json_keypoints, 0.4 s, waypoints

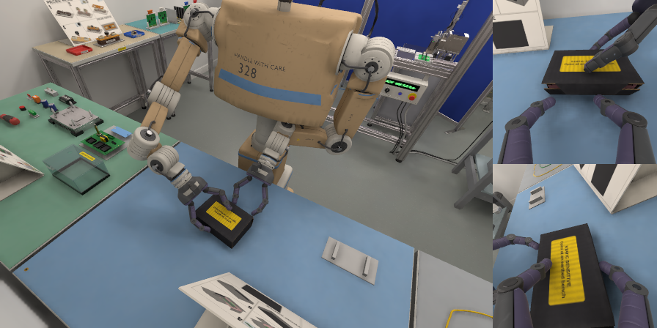R 436 18 43, 2 75 -67, 89 -31 -33, 73, tips 0 -44 146, 0 46 146. L 350 69 29, 79 -9 -61, -13 -99 -2, 60, tips 0 38 147, 0 -39 146. Base. Camera 794 249 682, -66 -28 -69, -44 90 6
{"right": {"points": [434.3, -71.4, 122.8, 394.6, 32.8, 58.3, 477.8, 3.5, 27.5], "thumb": [0.0, -44.3, 145.9], "index": [0.0, 45.7, 146.5]}, "left": {"points": [255.4, 79.5, 102.2, 344.9, 29.1, 28.5, 355.2, 108.2, 29.9], "thumb": [0.0, 37.8, 146.7], "index": [0.0, -38.5, 146.4]}, "base": [0.0, 0.0, 0.000]}

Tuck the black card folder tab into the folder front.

{"right": {"points": [433.5, -71.1, 122.9, 401.0, 30.5, 55.9, 469.4, 6.4, 30.3], "thumb": [0.0, -44.1, 146.6], "index": [0.0, 36.8, 146.4]}, "left": {"points": [256.6, 79.4, 101.8, 346.4, 29.0, 28.4, 356.4, 108.7, 29.8], "thumb": [0.0, 39.3, 145.6], "index": [0.0, -39.0, 146.4]}}
